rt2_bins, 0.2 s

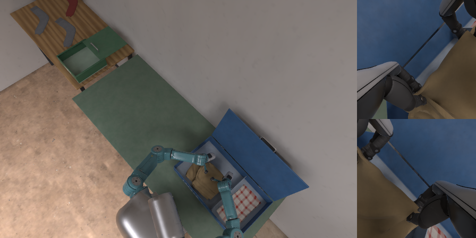R 577 -77 125, -3 -1 -100, 99 11 -3, 4, tips 16 34 125, 22 52 126, 4 54 125. L 577 96 124, -3 1 -100, -99 11 3, 2, tips 15 -31 125, 22 -48 125, 2 -48 126. Base. Camera 74 -39 1827, 29 28 -91, 76 -65 4

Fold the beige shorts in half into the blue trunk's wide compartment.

0 139 128 115 127 134 128 255 128 128 128 128 128 128 128 128 128 139 128 116 128 132 129 255 128 128 128 128 128 128 128 128 128 128 128 128
